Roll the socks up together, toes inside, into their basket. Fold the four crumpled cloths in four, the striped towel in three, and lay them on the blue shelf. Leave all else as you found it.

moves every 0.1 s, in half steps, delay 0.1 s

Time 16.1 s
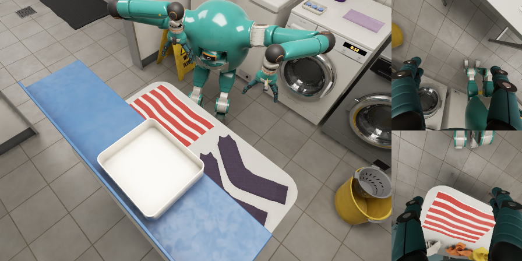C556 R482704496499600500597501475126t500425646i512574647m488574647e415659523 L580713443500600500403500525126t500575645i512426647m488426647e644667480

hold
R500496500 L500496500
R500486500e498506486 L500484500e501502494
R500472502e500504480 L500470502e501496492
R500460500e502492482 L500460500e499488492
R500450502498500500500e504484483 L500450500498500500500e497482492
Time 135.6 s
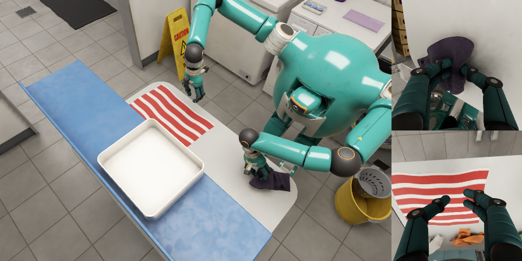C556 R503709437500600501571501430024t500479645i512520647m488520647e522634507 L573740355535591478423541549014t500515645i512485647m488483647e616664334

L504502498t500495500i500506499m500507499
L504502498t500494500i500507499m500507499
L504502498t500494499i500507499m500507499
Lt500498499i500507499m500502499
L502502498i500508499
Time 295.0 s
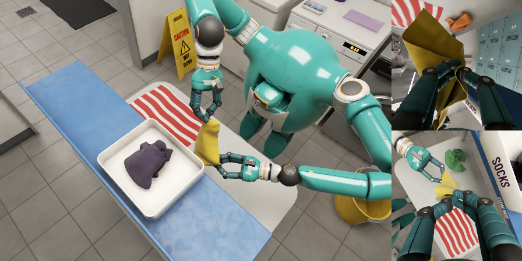C556 R509646361499591459409482463000t500495644i512501645m488502646e502598459 L525692344408529527471498404000t500504645i512500646m488497647e648653314

R484524522495494494500 L521464488490504481500
R484526522495494494500 L519460488490506479500
R486528520495494494500 L517458488489506477500
R488530517495494494500e483516524 L515454490489504475500
R492532515495492494500 L513452494487504475500
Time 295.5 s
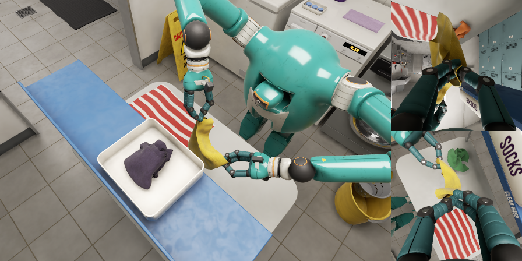C556 R506653367506589455410485459000t500495644i512501645m488502646e495603467 L530683341416546528466496406000t500504645i512500646m488497647e648626321

R495532511493492493500 L510450497487506477500
R499534508491490491500 L506448499486508479500
R500536504489488489500 L502448504484508484500e488446538
R500534504487488489500 L501448506484508486500e495462529
R500532504487490489500 L501448506485508488500e495470525
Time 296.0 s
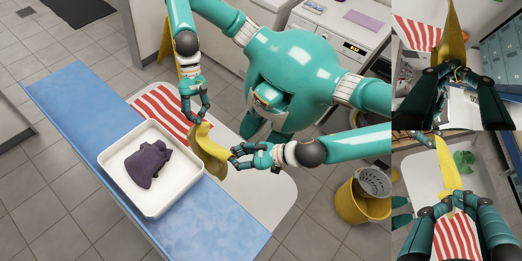C556 R505662369517585450413488452000t500495644i512501645m488502646e489610473 L533670340428564526459492409000t500503645i512500646m488497647e644605333

R500536504487490489500 L499452506485508490500e494476521
R500532504487488489500t500528481 L497450510485508490500e494480517
R500530502487488489500 L495452513487508489500e489484513
R502530502489490491500 L495456511487508491500e487488511
R502528502489490491500 L495462509489508491500e487492507
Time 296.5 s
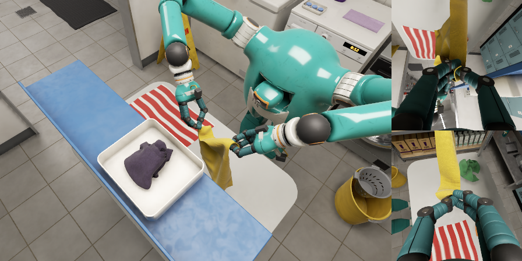C556 R506670370530576442418490444000t500496644i512501645m488503646e484619478 L533657342437575522452484414000t500503645i512500647m488497647e642598338

R502524500489490491500 L493462511489506491500e485494506
R502522500491492493500 L491462513489506493500e485494506
R500524500493494493500 L491470513491506493500e482498502
R500518500491494493500 L491470511491506493500e480498502
R500520500491494495500 L489470511493504495500e480500500
